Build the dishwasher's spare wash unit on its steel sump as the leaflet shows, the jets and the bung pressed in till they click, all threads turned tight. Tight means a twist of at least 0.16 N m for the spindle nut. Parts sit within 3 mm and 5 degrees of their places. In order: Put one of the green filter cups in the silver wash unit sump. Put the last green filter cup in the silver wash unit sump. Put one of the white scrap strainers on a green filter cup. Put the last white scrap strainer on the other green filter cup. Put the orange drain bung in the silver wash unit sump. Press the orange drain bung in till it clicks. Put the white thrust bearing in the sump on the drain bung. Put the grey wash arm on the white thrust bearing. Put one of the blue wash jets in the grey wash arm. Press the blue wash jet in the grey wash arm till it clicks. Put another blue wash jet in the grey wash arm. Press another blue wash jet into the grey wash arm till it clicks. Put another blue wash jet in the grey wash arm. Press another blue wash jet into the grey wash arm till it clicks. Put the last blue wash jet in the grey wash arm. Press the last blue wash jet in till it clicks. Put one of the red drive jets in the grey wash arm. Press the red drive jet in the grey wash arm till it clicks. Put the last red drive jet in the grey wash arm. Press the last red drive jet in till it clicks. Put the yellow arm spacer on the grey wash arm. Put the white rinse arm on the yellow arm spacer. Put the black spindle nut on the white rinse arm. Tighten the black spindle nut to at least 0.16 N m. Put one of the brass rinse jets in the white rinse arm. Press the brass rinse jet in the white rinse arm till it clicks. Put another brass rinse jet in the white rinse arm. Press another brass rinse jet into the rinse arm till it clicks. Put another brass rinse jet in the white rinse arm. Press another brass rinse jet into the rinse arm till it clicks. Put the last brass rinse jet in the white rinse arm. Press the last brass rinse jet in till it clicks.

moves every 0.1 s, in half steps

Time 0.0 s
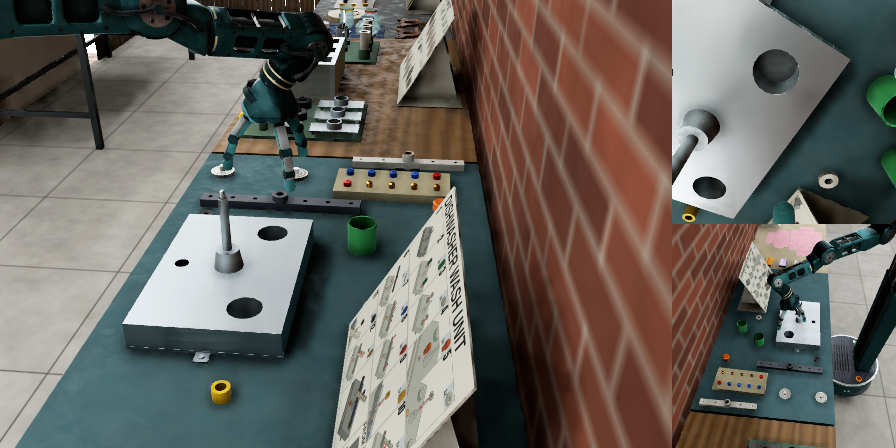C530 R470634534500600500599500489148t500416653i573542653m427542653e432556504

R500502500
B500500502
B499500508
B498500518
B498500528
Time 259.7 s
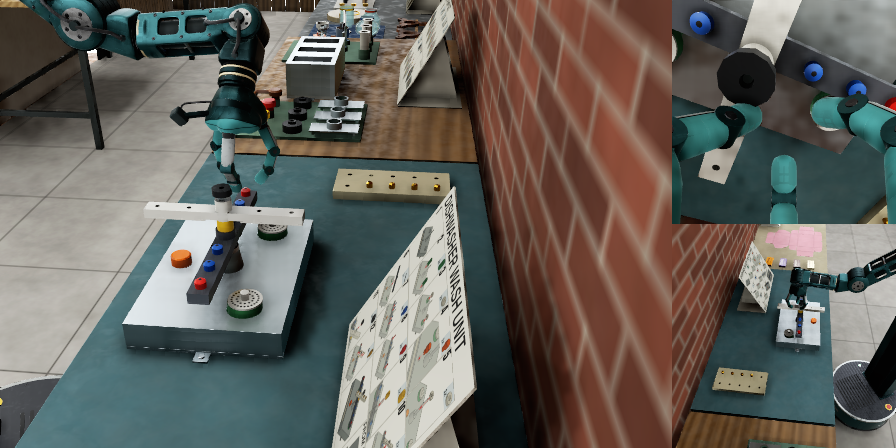C530 R458630511500600500523500597041t500475651i526515652m474515653e397569537

R471504472t500493502
R463504478t500493502
R459508480t500494501
R468506480t500498500
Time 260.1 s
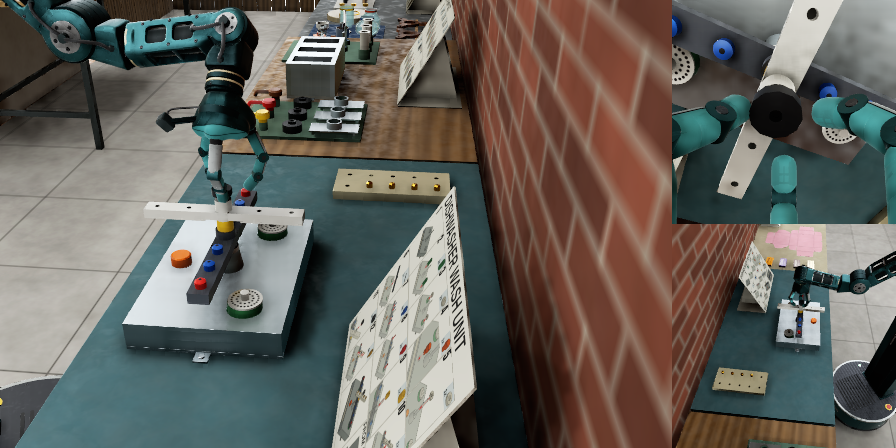C530 R454630507500600500522500597046t500467653i526515652m474515653e392574535

R484504487t500501500
Rt500503499
hold
Rt500502499
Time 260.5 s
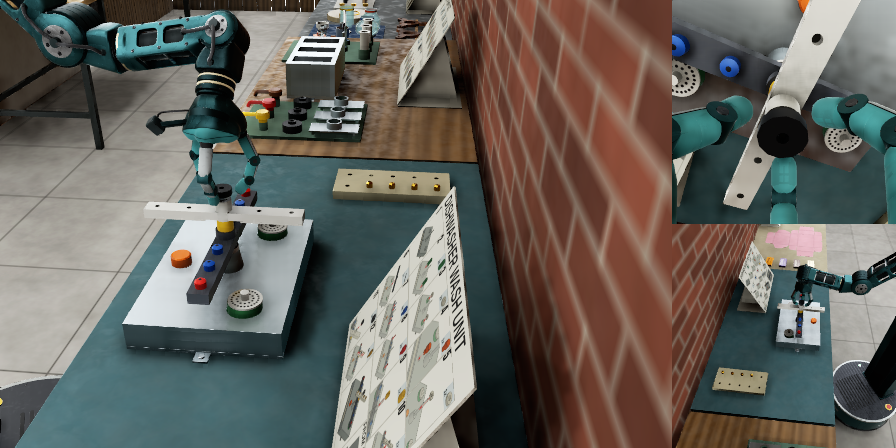C530 R451631504500600500523500597045t500468653i526515652m474515653e390575534

R498500501
R493498514t500501500
R491496526
R486498533
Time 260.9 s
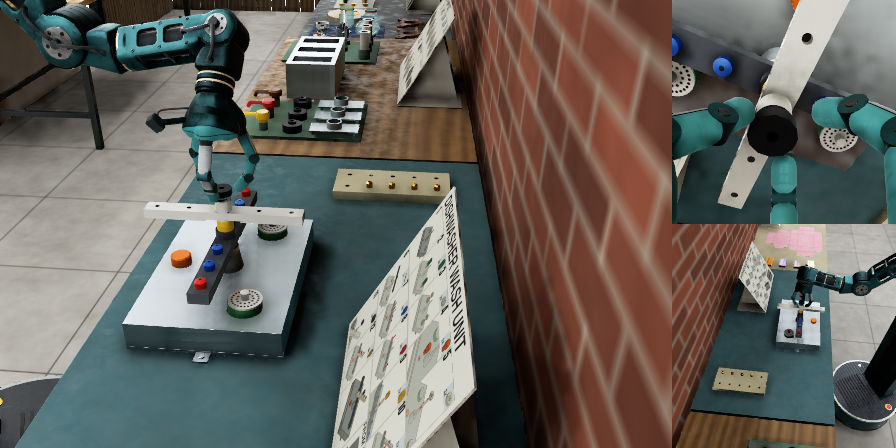C530 R450630506500600500523500597044t500469652i526515652m474515653e389576536

R483502533
R490504537t500504499
R501502538t500506499
R517502535
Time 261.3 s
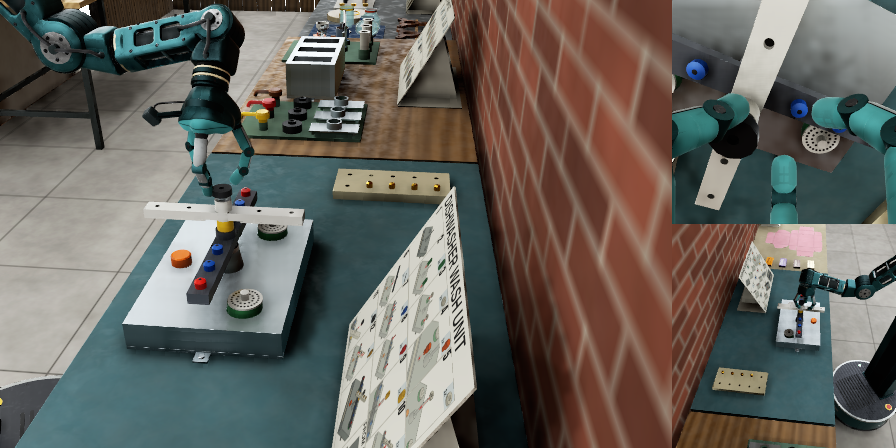C530 R448630512500600499523501597047t500465653i526515652m474515653e387579539

R530502529t500507498
R540502516t500506498
R544502499
R537504485t500499500
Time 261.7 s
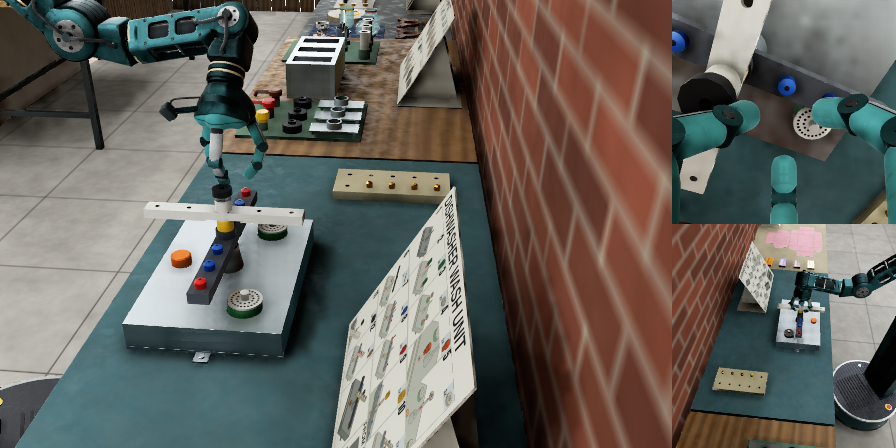C530 R454630517500600500523500597041t500473651i526515652m474515653e393574540

R525502474t500497501
R510502468t500496501
R499500464t500495502
R484502466t500493502
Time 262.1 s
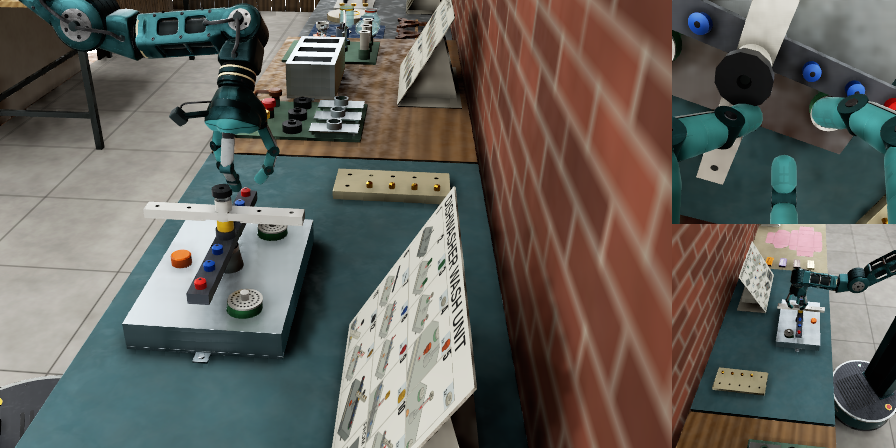C530 R458630512500600500522500597040t500475651i526515652m474515653e397569537

R471504469t500492503
R461506478t500492502
R452506493t500494502
R458502512
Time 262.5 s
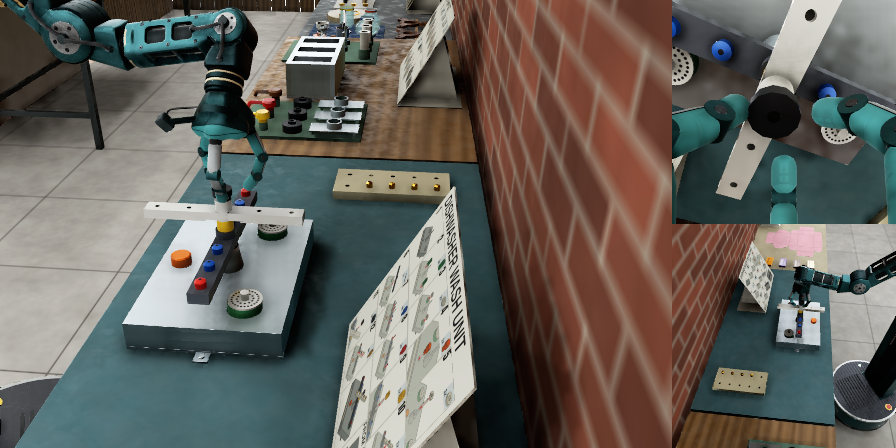C530 R453630507500600500523500597047t500465654i526515652m474515653e391575536

R467502526t500501500
R483502533t500503499
R497504537t500505498
R510504533t500506498
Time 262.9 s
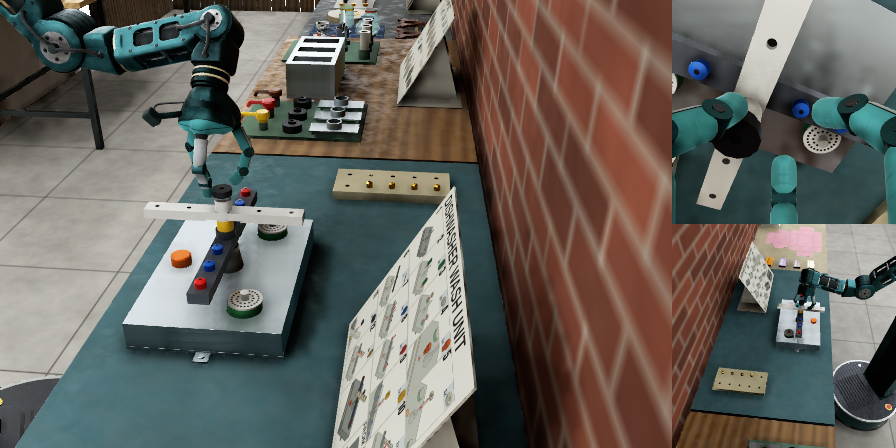C530 R448630513500600499523501597048t500464654i526515652m474515653e387579539

R522502529t500508498
R534500521
R545500509t500505499
R545502494t500501500
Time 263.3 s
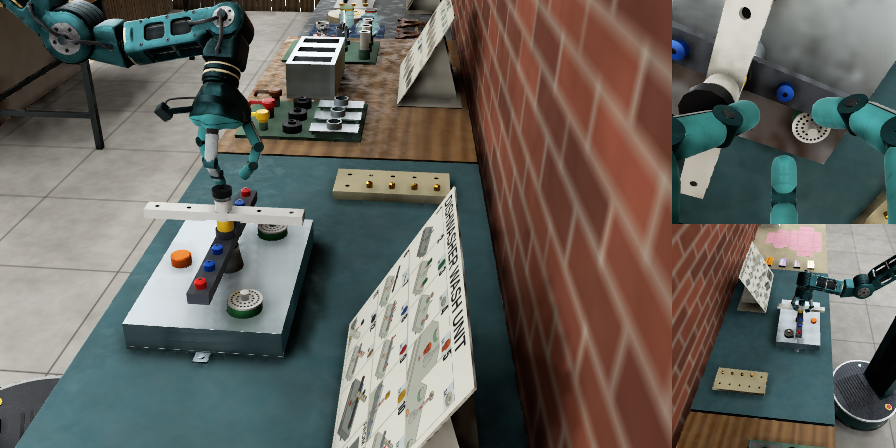C530 R453630517500600500523500597042t500473651i526515652m474515653e392575540

R536504480t500499500
R521502469t500497501
R506500464t500496501
R492500465t500495501
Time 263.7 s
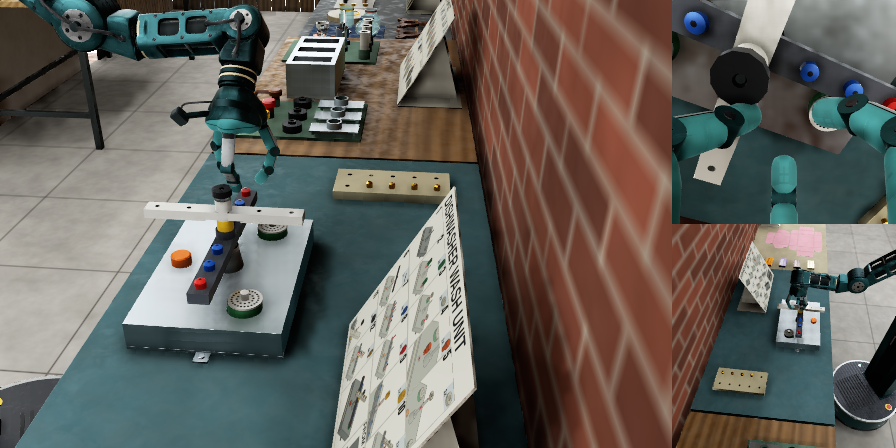C530 R458630513500600500523500597041t500474651i526515652m474515653e397569538

R479504468t500493502
R467504476
R456504485t500493502
R453506503
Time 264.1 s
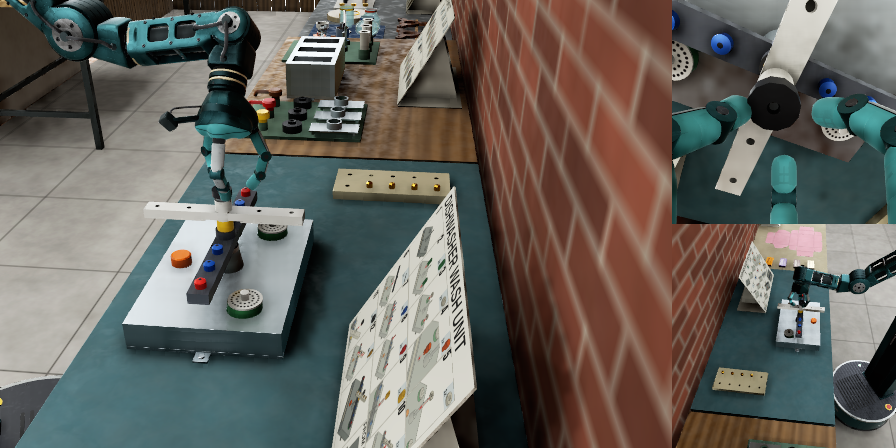C530 R454630507500600500522500597046t500466653i526515652m474515653e392574536

R460502518
R475502529t500502500
R489504536t500503499
R504504536t500504499
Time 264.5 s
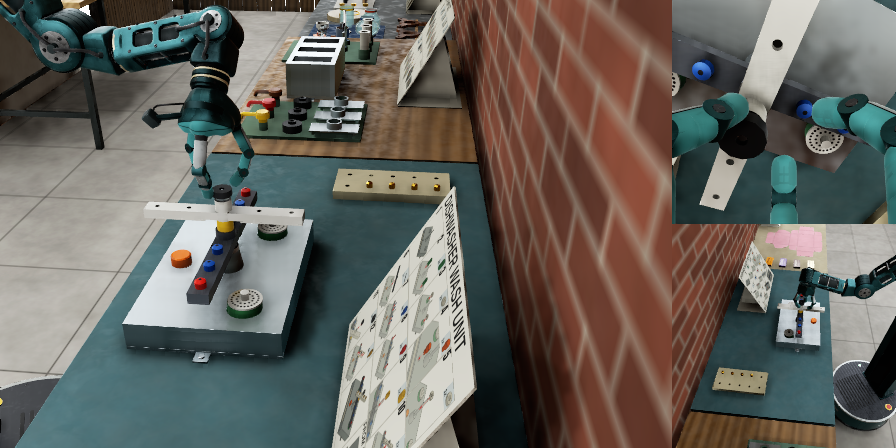C530 R448630512500600500523500597047t500465654i526515652m474515653e387579538

R516502531t500505499
R529500525t500507499
R540500516t500507498
R547500502t500505499
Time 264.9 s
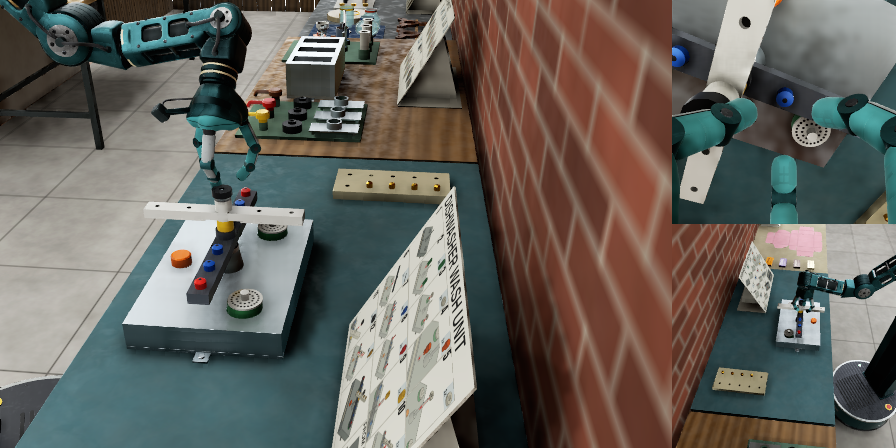C530 R451630517500600500524500597042t500473652i526515652m474515653e391576540

R541504486
R529504473t500498501
R516502466t500496501
R499500464t500495501
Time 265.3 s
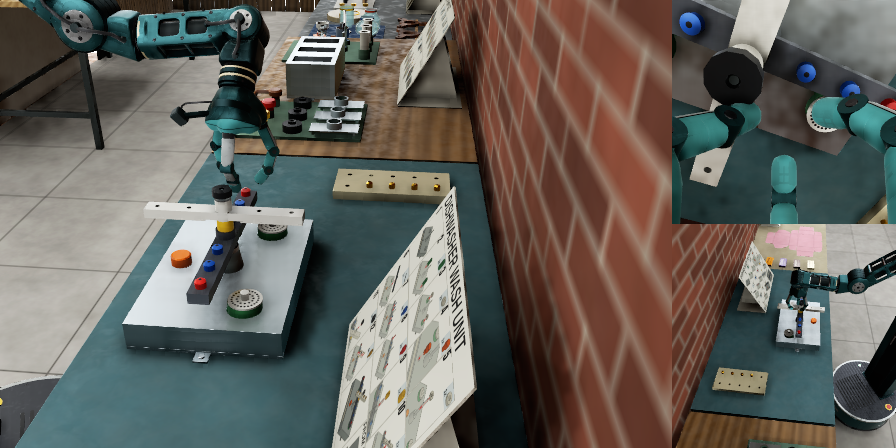C530 R458630513500600500523500597041t500474652i526515652m474515653e397570538

R484502466t500494501
R471504472t500493501
R465504477t500493502
R461506478t500495501
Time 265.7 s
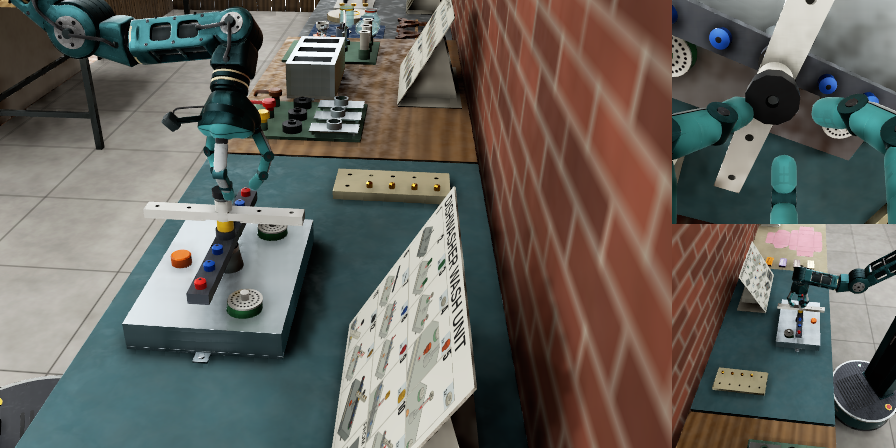C530 R455630507500600500522500597045t500467653i526515652m474515653e393573536

R468506480
R484504487t500501500
R496504495t500503500
hold
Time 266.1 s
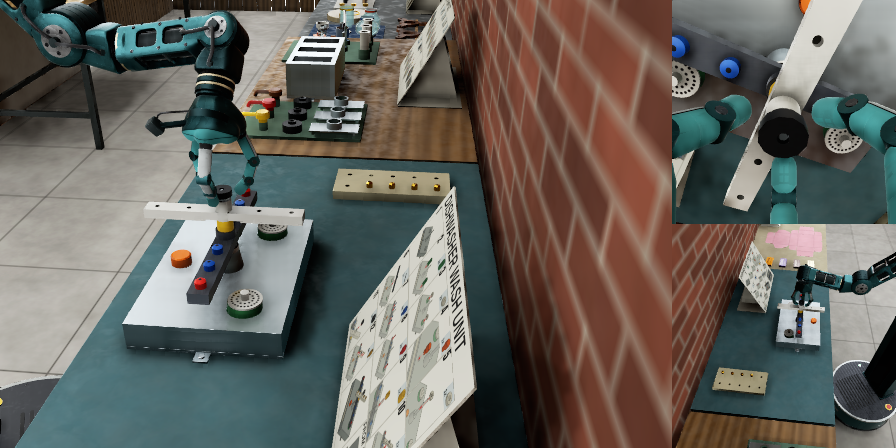C530 R451631504500600500523500597046t500467653i526515652m474515653e390575534

hold
Rt500504499i498499500m503498500
Rt500506499i496498500m505497500
Rt500506500
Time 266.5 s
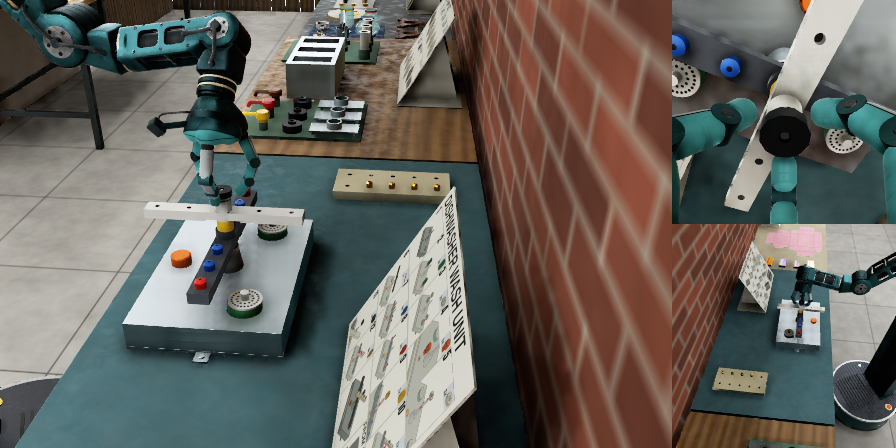C530 R451631504500600500523500597039t500472652i524514652m476514653e390575534

Rt500505500i496498500m505497500
Rt500504500i496498500m505497500
Rt500505500i496498500m505497500
Rt500501500i496498500m500500499
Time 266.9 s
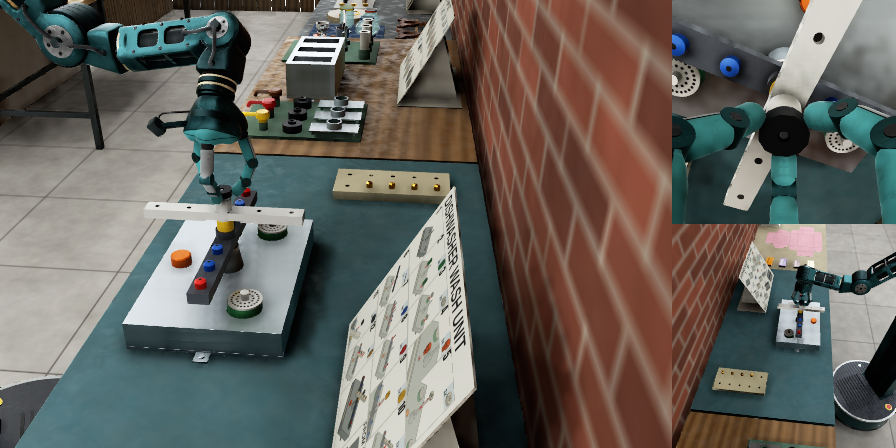C530 R451631504500600500523500597030t500477653i521512652m480512653e390575534

Rt500506498i493496497m509495496
Rt500518491i478488487m523486486
Rt500523488i473484482m529483481
R500502500500508500500i474485483m528484482
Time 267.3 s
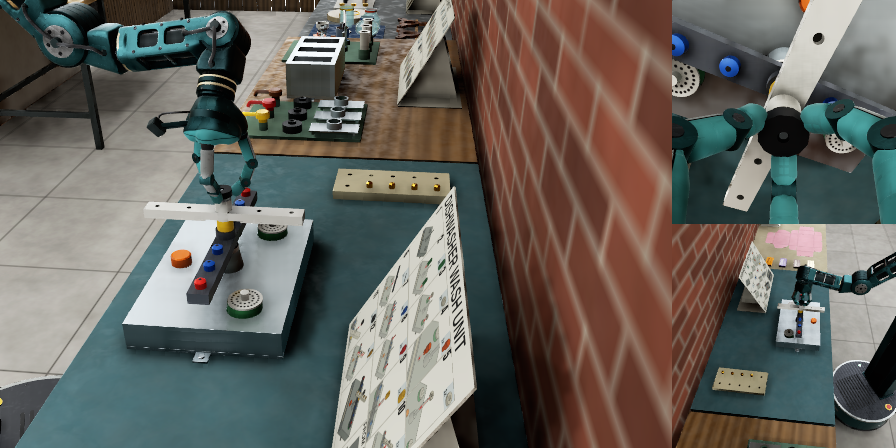C530 R451631504500600500523500597026t500479652i519511651m481511652e390575534

R500502500500544500500i475486484
R500502500500584500500
R500502500500604500500
R500502500500602500500t500526486i471483480m532481478
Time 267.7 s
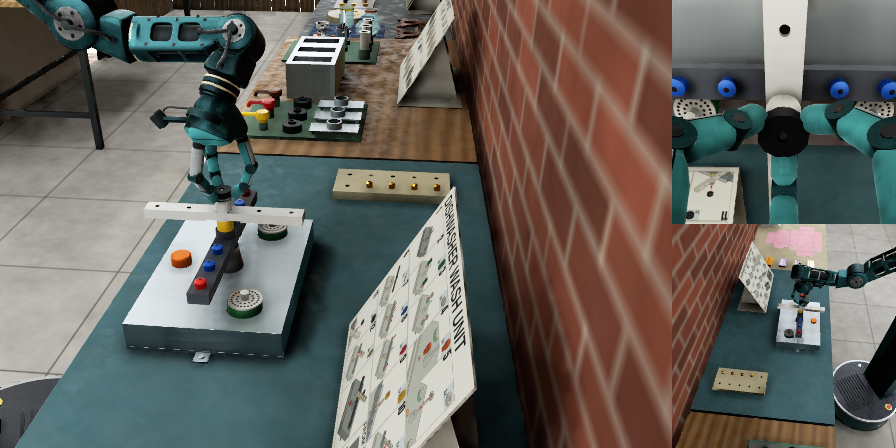C530 R451631504500600500566500575026t500479652i518511651m482511652e399566532

R500500500500570500500t500529483i468481476m535480474
R498500501501532502500t500530482i466480474m535479473
R498500504i464479472
Ri464479473m533481474
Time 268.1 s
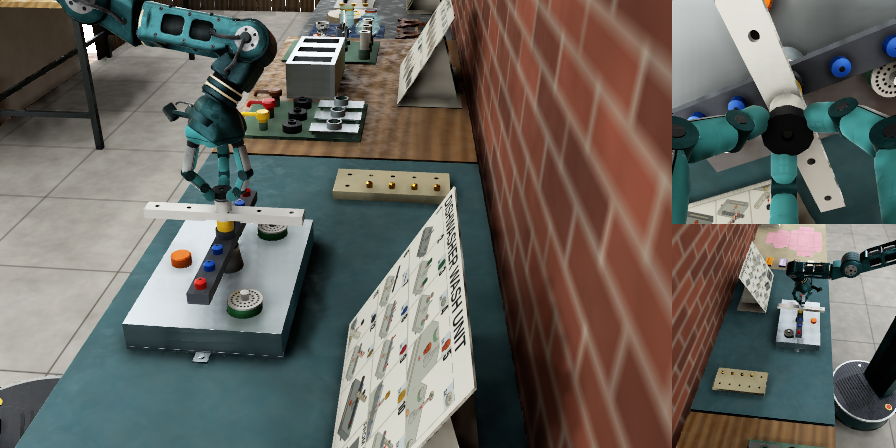C530 R451631504500600500586500551025t500481651i520512652m484510651e405556528

hold
Rt500524486i468481478m529483479
R500500506500498500500t500510495i485491493m513492493
R500500506500492500500t500499500i500500501m500500501
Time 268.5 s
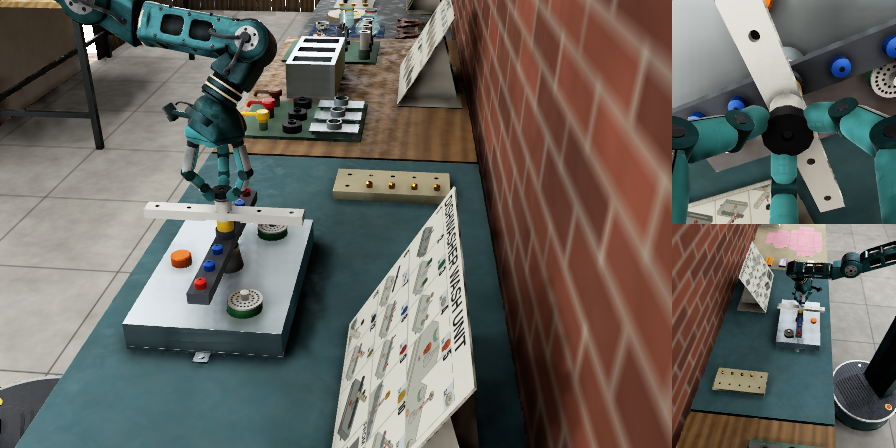C530 R451631504500600500585500552025t500480651i520512652m483510651e404557528

R500502506500486500500t500499500i501500500m499500500
R500502506500476500500t500499500i501501500m499501500
R500504506502448499500t500499499i501501499m499500499
R500504503502414499500
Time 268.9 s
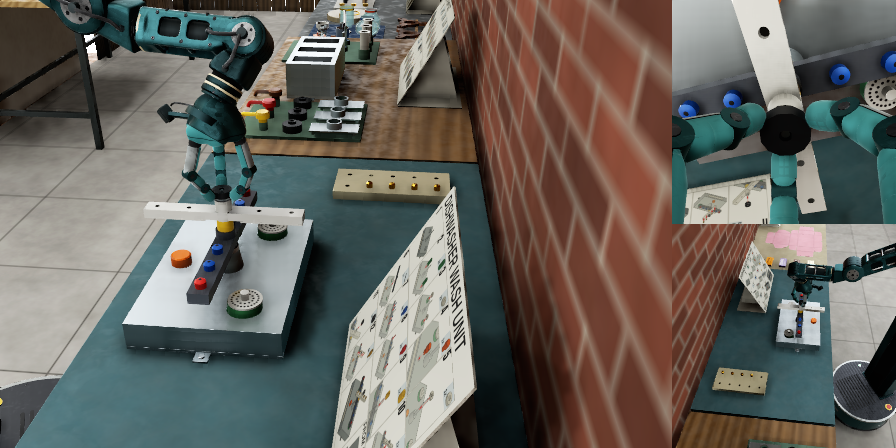C530 R451631504500600500578500563031t500477652i522513652m480511652e401563530

R498504501499394498500
R498502501499390498500i499500500
R498502501499390498500
R500502500499392498500
